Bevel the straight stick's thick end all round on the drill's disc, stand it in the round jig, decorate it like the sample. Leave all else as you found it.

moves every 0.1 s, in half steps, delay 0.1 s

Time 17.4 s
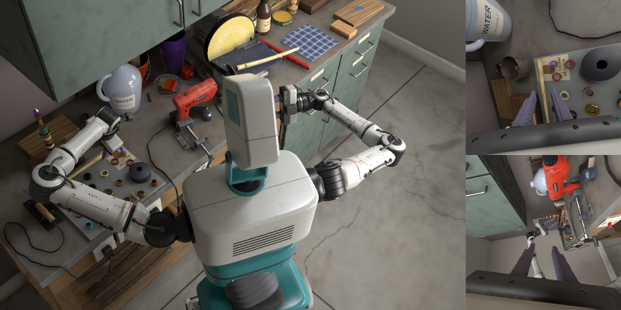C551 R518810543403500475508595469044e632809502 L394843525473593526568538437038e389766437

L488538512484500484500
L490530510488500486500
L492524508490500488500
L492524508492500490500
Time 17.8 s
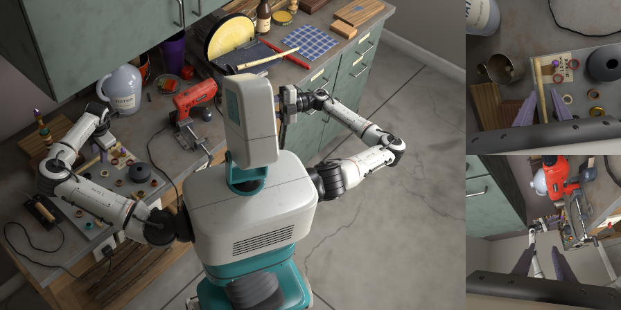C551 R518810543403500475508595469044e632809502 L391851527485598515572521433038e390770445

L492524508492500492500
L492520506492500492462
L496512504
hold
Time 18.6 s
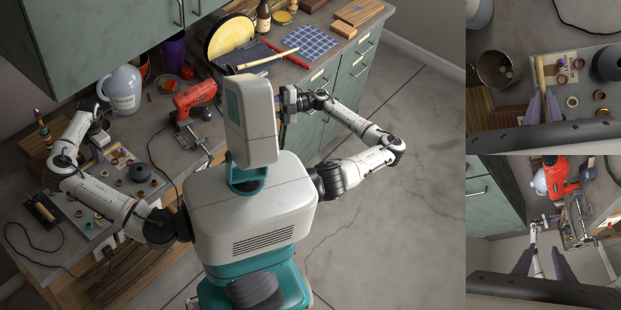C551 R518810543403500475508595469044e632809502 L389857529493599507573510432014e392774450

L504488496504500504500
L508478494510500510500
L510468490514500514500
L514458486514498514500e492470466
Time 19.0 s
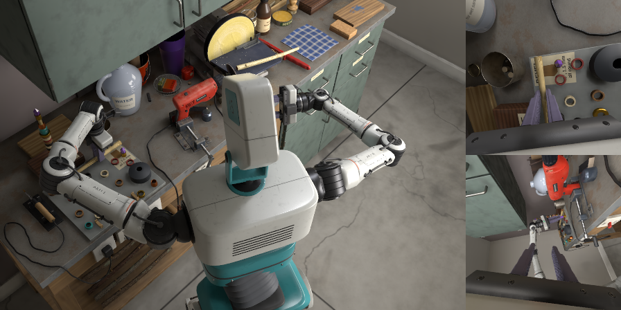C551 R518810543403500475508595469044e632809502 L391854528487598512572518433014e391772448

L524440476508498508500
L536424466502494500500
L546430471502472492500
L550444481502450488500
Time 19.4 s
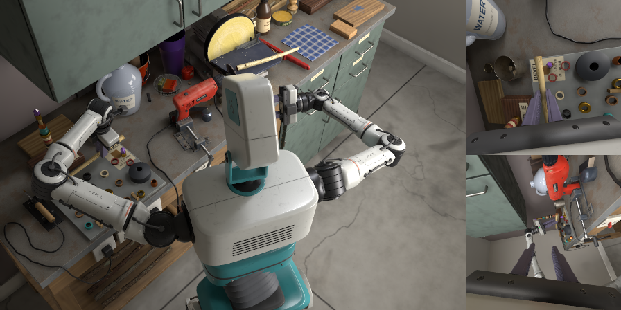C551 R518810543403500475508595469044e632809502 L398838522483597518578524442014e390764438

L558456493502440486500
L564464501504436486500e520470522
L568472505504436486500e524470528
L570478509504436486500e526474532
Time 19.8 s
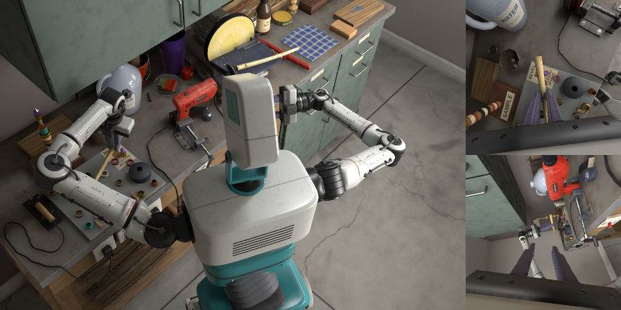C551 R518810543403500475508595469044e632809502 L410831521485598514596518479014e393760441

L570480513504436486500e528476534
L570480513504436486500e530476534
L570480511504436488500
L570480511502436488500
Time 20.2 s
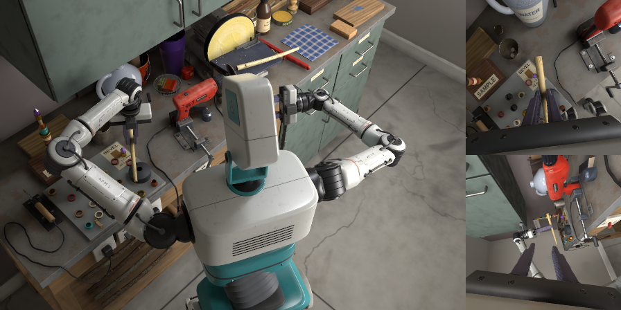C551 R518810543403500475508595469044e632809502 L425826524489599510596508527014e399754449

L570480513502436488500
L570480513502436490500
L570480511500436490500
L570480511500436490500
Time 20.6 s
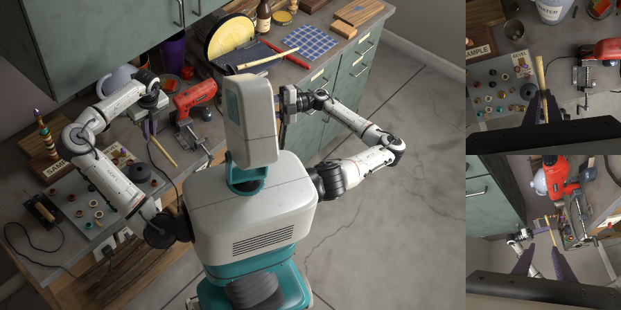C551 R518810543403500475508595469044e632809502 L441822526492599507572501569014e406749456

L570480513500436492500e548472529
L570480513498436492500e552472527
L570478511498436492500
L570480511498436492500
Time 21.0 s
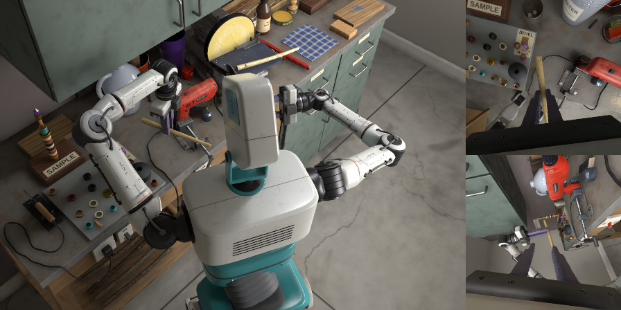C551 R518810543403500475508595469044e632809502 L456817529496600503532498595014e417743463

L568480511498436494500
L564482511498440494500
L550486509498454496500
L532490506498470496500
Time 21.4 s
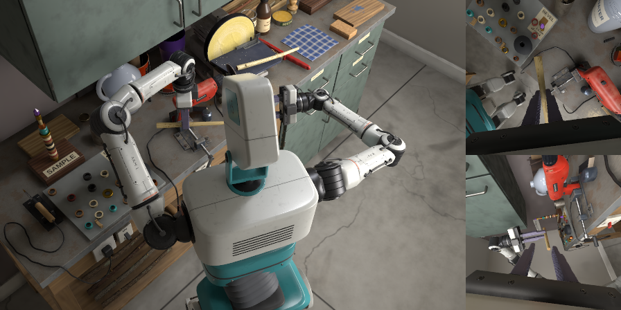C551 R518810543403500475508595469044e632809502 L470813531499600501486499599014e428740468

L516494502498484498500
L506498500500492500500
L502500500
hold
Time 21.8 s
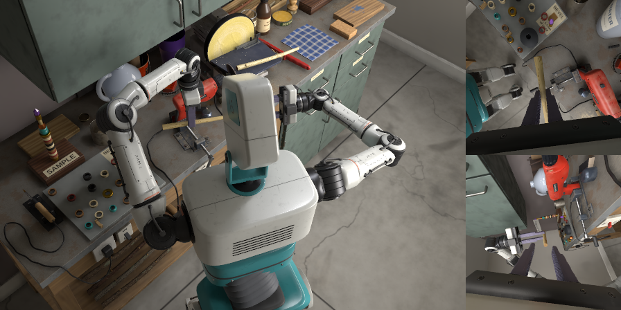C551 R518810543403500475508595469044e632809502 L474812532500600500475500597014e432739469

hold
R480502494
R456504488
R434508483500500502500 L500500500
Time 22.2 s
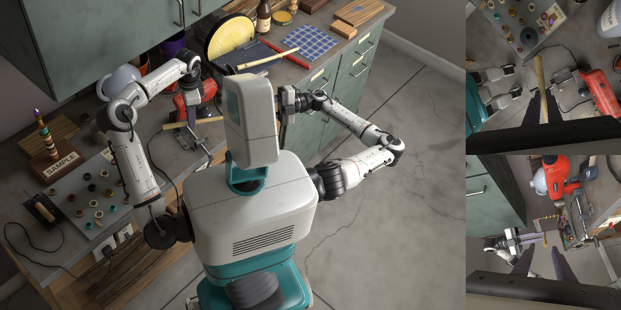C551 R515810542403500475508595469044e632810503 L474812532500600500475500597014e432739469

R418508481
R408504477
R406500477500502500500
R416500479e458514530
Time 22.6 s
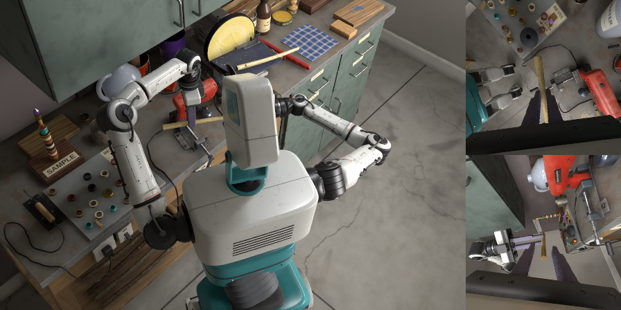C551 R497811538403499475507595469044e624816508 L474812532500600500475500597014e432739469

R432500483e462506528
R450500487
R464500492
R480500496
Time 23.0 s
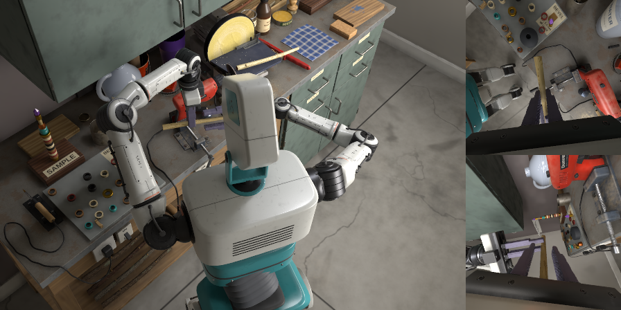C551 R482811534403499476507595468044e614819515 L474812532500600500475500597014e432739469

hold
hold
R502500500500500500460
R500500500500500500460
R500500500500500500460
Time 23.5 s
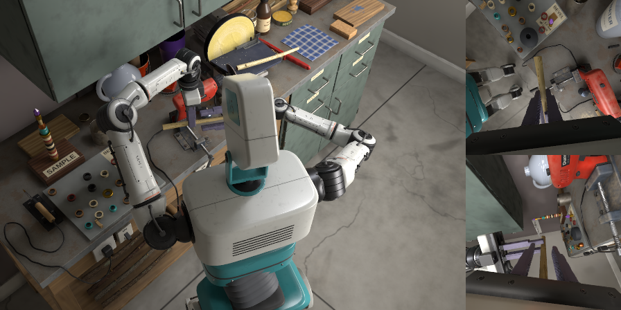C551 R482811534403499476507595468044e613819515 L474812532500600500475500597014e432739469

R500500500500500500466
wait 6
L500500500500500500532
hold
hold
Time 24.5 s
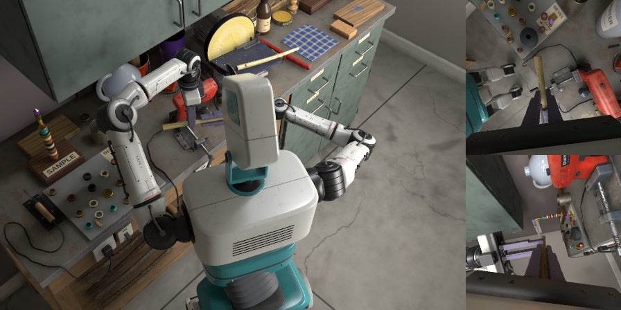C551 R482811534403499476507595469013e613819515 L474812532500600500475500597014e432739469

hold
hold
hold
L500490500
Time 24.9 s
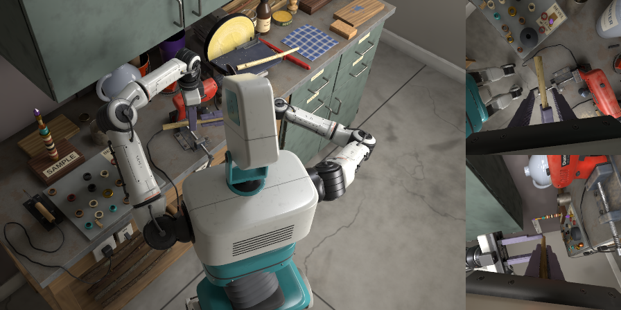C551 R482811534403499476507595468013e613819515 L474812532500600500475500597046e432739469

L500476500
L500456500
L500440500
R510498506498502498500 L500430504504504502540
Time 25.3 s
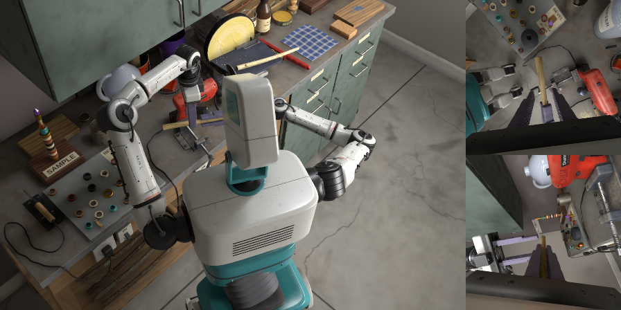C551 R482811534403499476507595468013e613819515 L474807532500600500475500597046e433737468

R524496514492504496500 L502426512510512504540
R544492526488506494500 L502442530520524508540
R562492539484510492500 L505474554530536514535
R577492547478512490500 L505506568534544520500
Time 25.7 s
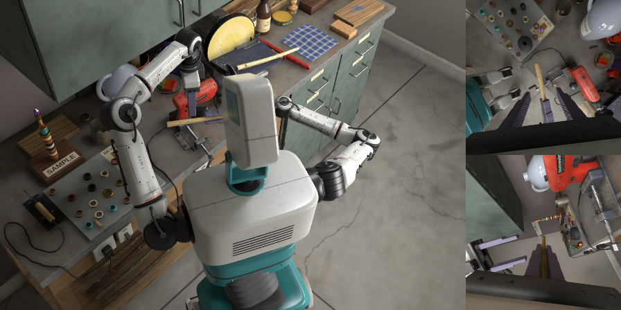C551 R487810537402501479509593464013e617816514 L474792535497600508485491598079e436733466

R589490555474514488500e556452469 L505526570534544524500
R595488559474516488500e554448467 L503538562536544528500
R597486559474516490500e548454465 L499550548534542530500
R597486559472518490500 L496556536534540532500
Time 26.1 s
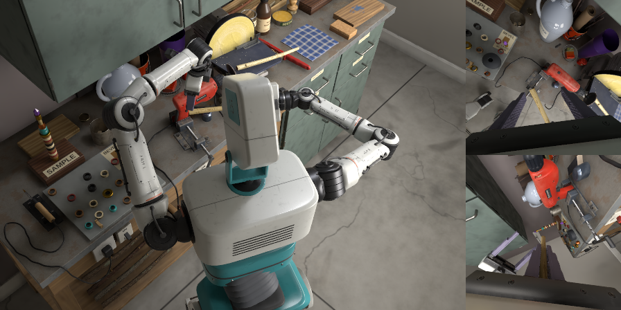C551 R506808549401507489512584446013e629807507 L475797550487593536521467592092e438733466

R597486561472518490500 L494558528532538536500
R595486559472518492500 L496560522530538538500e526484494
R597488559474520494500 L496560518528536540500e540488502
R595490563474520494500 L494560514528532544500e536506520
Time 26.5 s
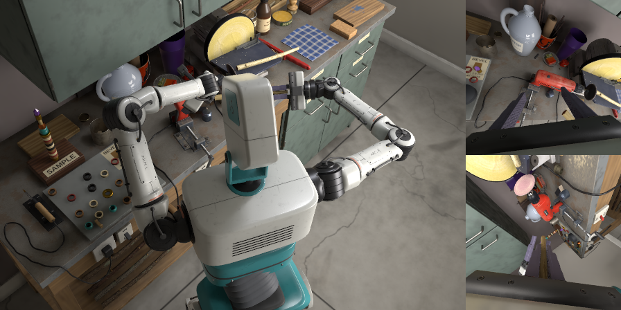C551 R527805562401513500509569429013e637798500 L474809556478576561556459572092e440731465

R591488569472520494500 L492560514527528546500e518538544
R577492581472520494500 L494558518525526548500e505564562
R555496595474520496500 L496556518525524550500e503582570
R529500598476520498500 L496554518525522550500e507592568
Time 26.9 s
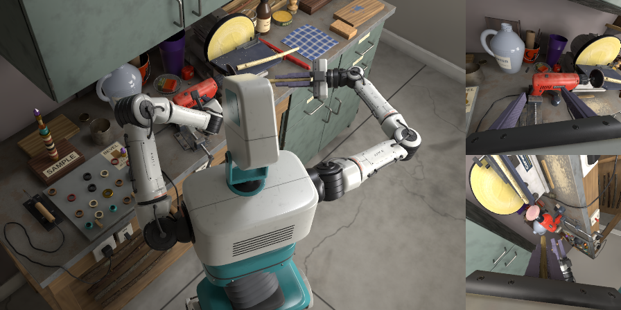C551 R547803577403519512500553415013e638795499 L472822560471553580582472549092e445738473

R505504590480518498500 L496554516525518550500e511604564
R491504572486516498500 L498548512520512540500e513594548
R489504552490512498500 L500538506512506522500e514562528
R494500532494508498500 L500524504506502510500
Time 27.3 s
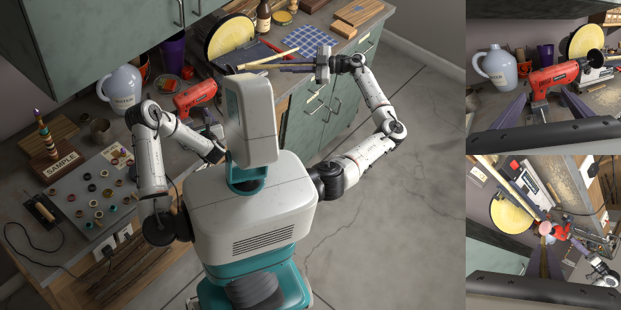C551 R550803596405523521490539408013e630797509 L471834563468528591594496534092e447758486

R496500514 L500512502
R498502504 L500506500
hold
hold
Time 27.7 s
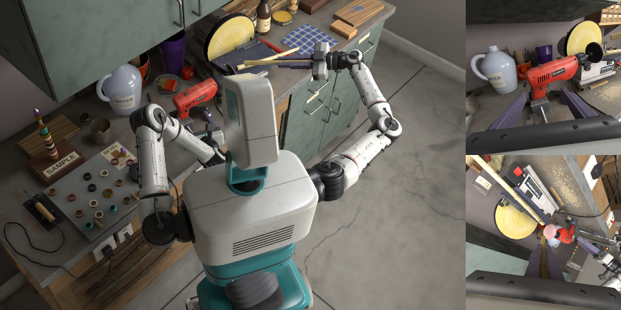C551 R550804600406525523487536408013e627797511 L472838563468524592594500533092e448763488

hold
R494500502478506506500 L490506514494490498500
R488502504454512511500 L482510528490478496500
R482504504432516517500 L478514534488472494500e504530510
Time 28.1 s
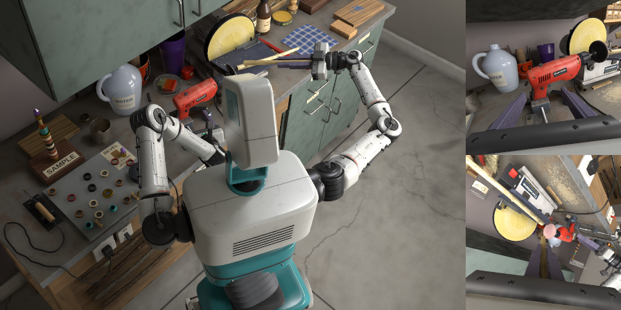C551 R549804600406525523483525405013e627797512 L470839565463527589592500539092e448763488

R478504504416522521500 L476518536488474496500e496538510
R476504504406524523500 L472518538492482496500e494536508
R474506504402526523500 L474518540496492498488
R474506506400526523500 L478514536
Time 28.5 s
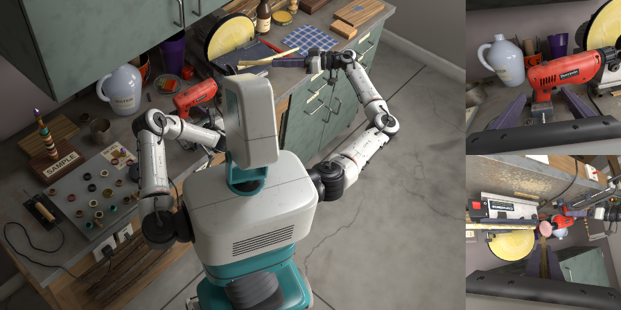C551 R544805601406525522469460414013e626796513 L464842573450534579585500553092e449771490

R476504504402526523500 L484512528500500500500
R480504504414522521500 L490506514
R482504502430518517500 L498502504
R486504502454512511500
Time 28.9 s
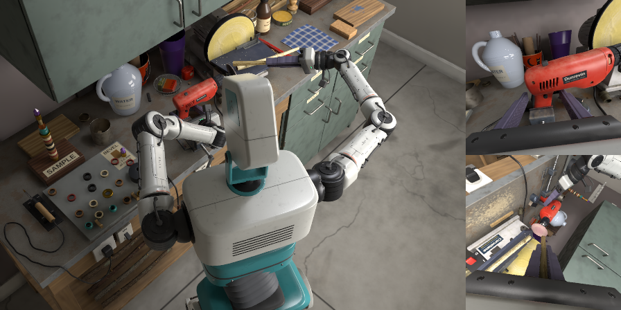C551 R539806602406525521469411466013e624795515 L461844578449534579584500554080e448774491

R490502500474508506500e500490502
R492502496488504502500
R494500496
hold
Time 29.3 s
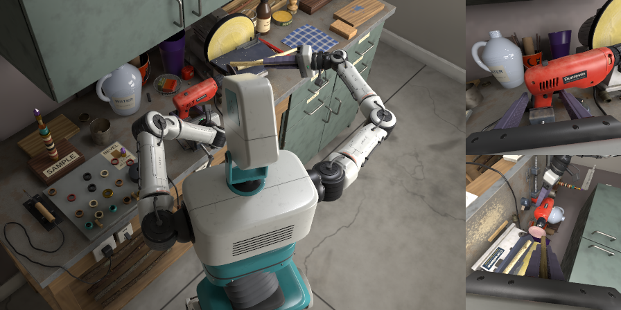C551 R537806602406525522471406484013e623793516 L461844578449534579584500554080e448774491

R498502498500498500500
hold
R498500498
R498500498506496498500
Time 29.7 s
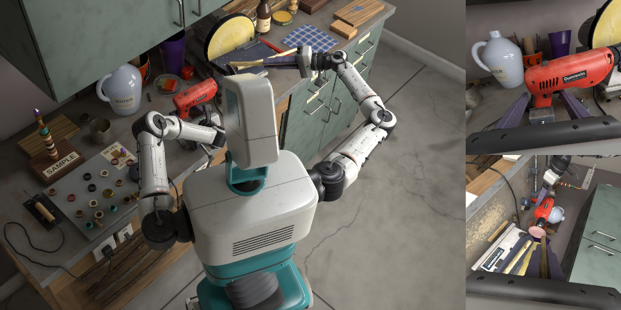C551 R537807602406525522471406484013e624793516 L462844578450534579584500554080e448774491

R502500500540488490500
R504500502576478481500
R504500502594474477500
R504498502598474477500
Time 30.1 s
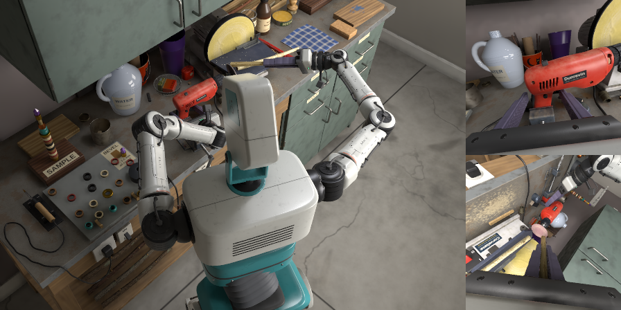C551 R537807602406526521467422446013e623794516 L462844578450534579584500554080e448774491

R504500502596476477500
R502500502596476477500
R500498500598474477500
R500500500598474477500
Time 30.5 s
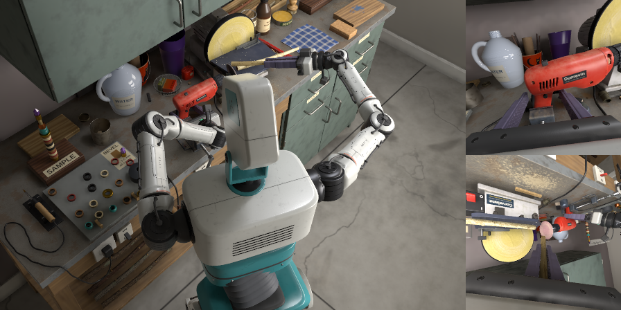C551 R538807602406526523473486405013e623797516 L462844578450534579584500554080e448774491

R500502500596474477500e500506498
R500500500596474477500
R500498500598474477500
R500502500598474477500
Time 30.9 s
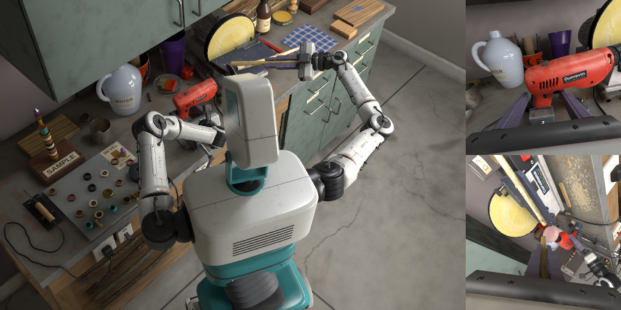C551 R538807602406525523496558419013e623799515 L461844578450534579584500554080e448774491

R500500502596474477500
R500500502596476477500
R498500500598476477500
R496500498592476479500
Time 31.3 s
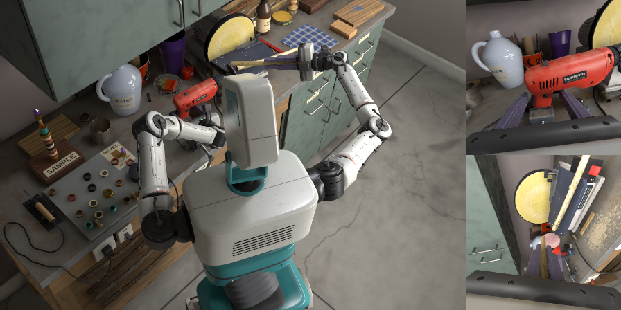C551 R538807603406524523520596480013e621803516 L461844578450534579584500554080e448774491

R494500496556484487500
R494502496520496494500
hold
hold
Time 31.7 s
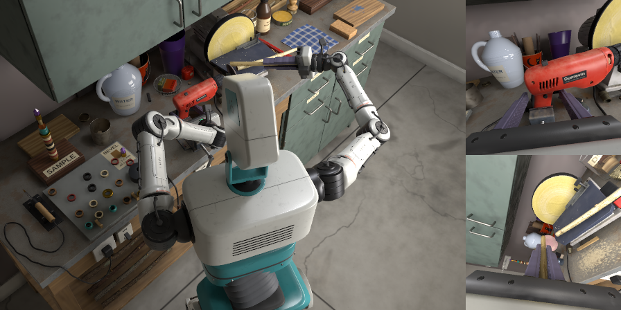C551 R537807602406524524528595516013e621805515 L462844578450534579584500554080e448774491

R498500498498498500500
hold
hold
R500500500 L500500500500500500464
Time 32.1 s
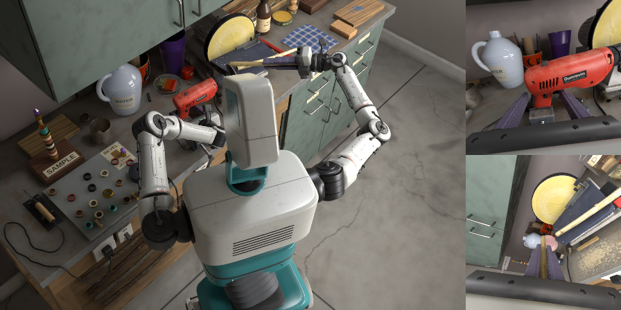C551 R537807602406524524528595516013e621805515 L462844578450534579584500554080e448774491

R504500502
hold
R502498502
L498500498
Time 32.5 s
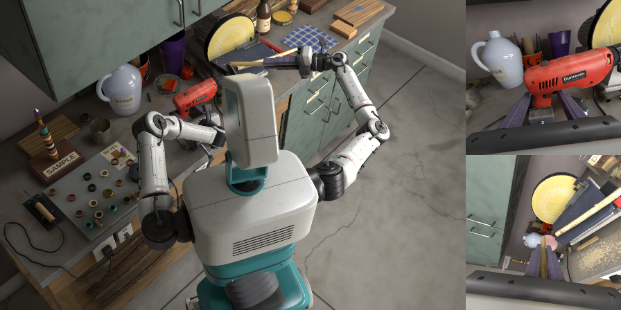C551 R537807602406524523528595516013e621805516 L462844579450535579585500553059e448774491

hold
hold
hold
hold
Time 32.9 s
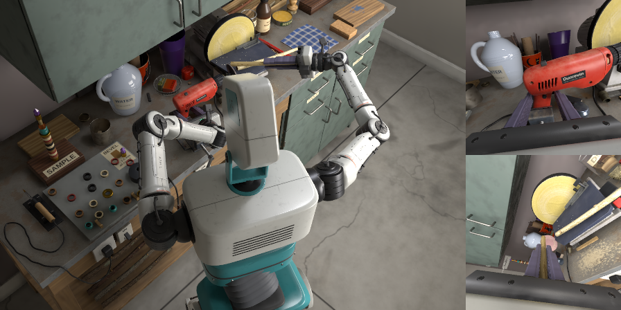C551 R537807602406524523528595515013e621805516 L462844579450534579585501553055e448774491

hold
hold
hold
R498500496494502502500
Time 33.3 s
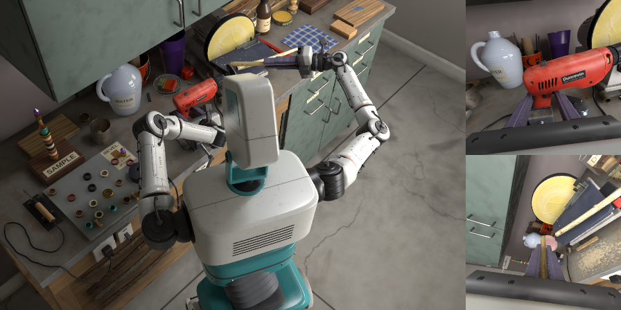C551 R537807602406524523528595515013e621805516 L462844579450534579585501553055e448774491

R494502492486504504500
R494502494474508506500
R496500496462510510500
R496498498456510512500
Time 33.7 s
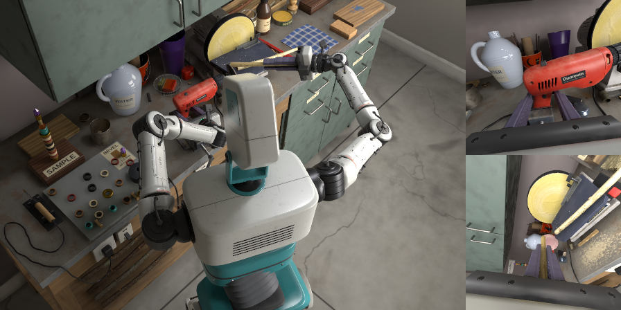C551 R537807602406524524525597500013e622805515 L462844579450534579585501553055e448774491

R496500498456510512500e502488502
R496500498456510510500
R496500498456510510500
R496500498456510512500
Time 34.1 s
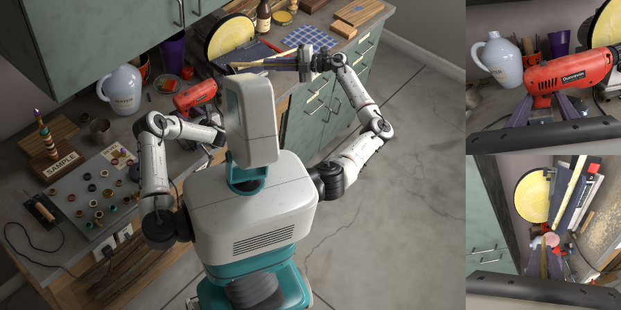C551 R537807602406525524516593466013e623803515 L462844579450534579584501553055e448774491

R496500498454510511500
R496498498454510511500
R496500498456510510500
R496500498456510510500
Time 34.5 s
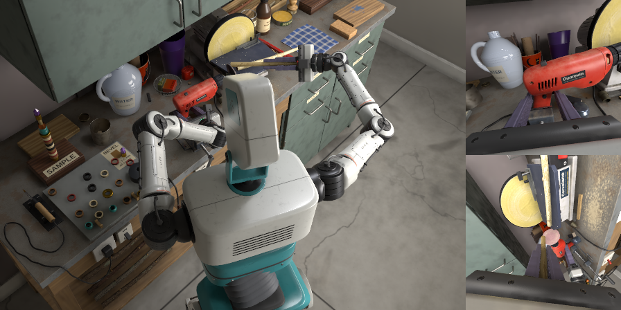C551 R537807601406525524504576435013e623801515 L462844579450534579584501553055e448774491

R494498498456512512500
R494500498456512512500
R496500498456510512500
R496500498456510512500
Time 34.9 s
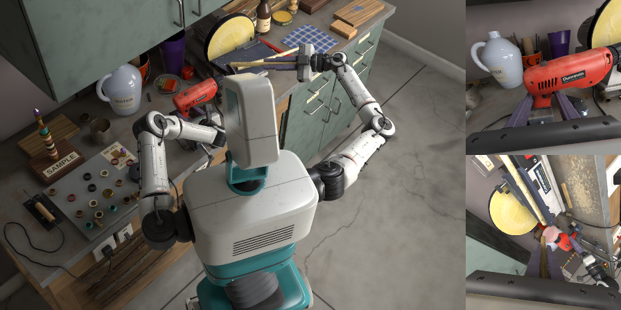C551 R537807601406525524492551414013e623800514 L462844579450534579584501553055e448774491

R496498498456510512500
R496498498456510510500
R496500500454510509500
R496500500454510511500
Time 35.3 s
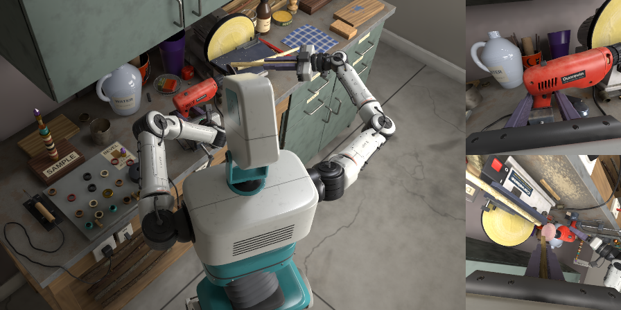C551 R537807601406526523481518404013e624799515 L462844579450534579584501553055e448774491

R496500498456510512500
R496500498456512510500
R494498498456512510500
R496498498456510512500e500488502
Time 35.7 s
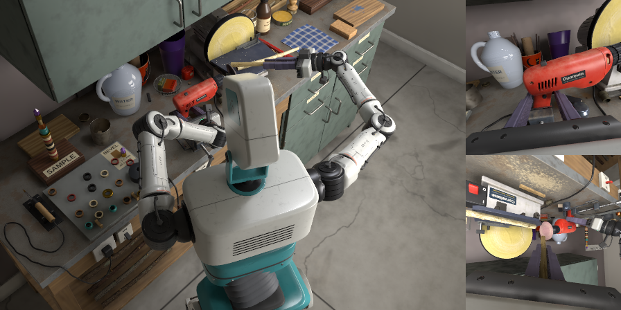C551 R537807602406526523472483406013e623798515 L462844579450534579584501553055e448774491

R496500498456510512500
R496500498456510510500
R496500498456510510500
R496498498456510512500
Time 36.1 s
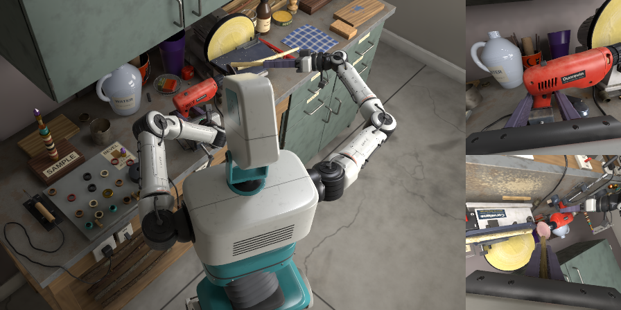C551 R537807601406526522467450420013e624796515 L462844579450534579584501553055e448774491

R494498498456512512500
R494500498456512510500
R496500498456510510500
R496500500456510512500
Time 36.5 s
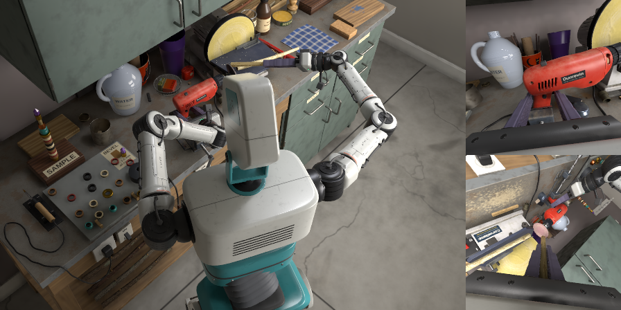C551 R537807601406526523466424444013e624795515 L462844579450534579584501553055e448774491

R496500500456510512500
R496498498456510512500
R496500498456510510500
R496500498456512510500
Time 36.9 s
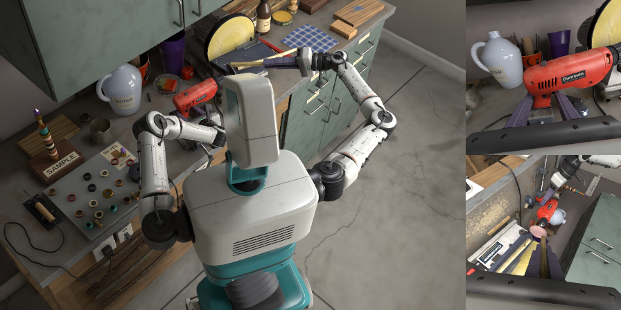C551 R537807602406525522470408476013e624794515 L462844579450534579584501554055e448774491

R494498498456512512500
R496500498456510512500
R496500500456510510500
R496500500456510510500
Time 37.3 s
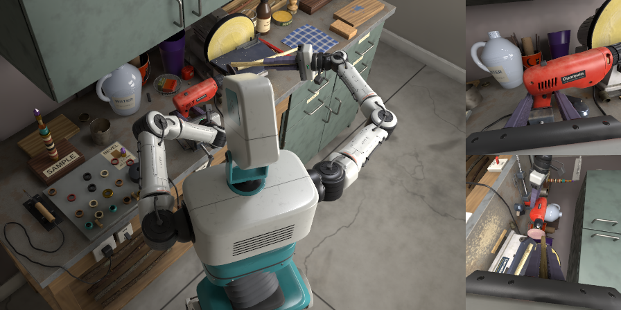C551 R537807602406525522477403511013e624793515 L462844579450534579584501554055e448774491

R496498498456510512500
R496500498456510512500
R496500498456510510500
R496498498456510510500
